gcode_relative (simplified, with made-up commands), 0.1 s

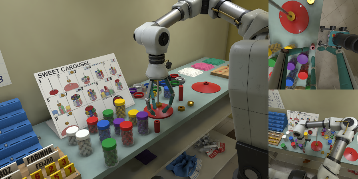R 384 5 106, 0 0 -100, -91 42 0, 37, tips 0 -25 199, 22 13 199, -22 12 199. Base. Camera -92 547 527, 68 -61 -41, -68 -73 -6

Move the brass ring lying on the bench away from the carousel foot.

G91 G1 X0.2 Y-1.5 Z-0.1 A0.0 B0.0 C0.0 S37.5
M100 (base) -2.5 3.1 0.0
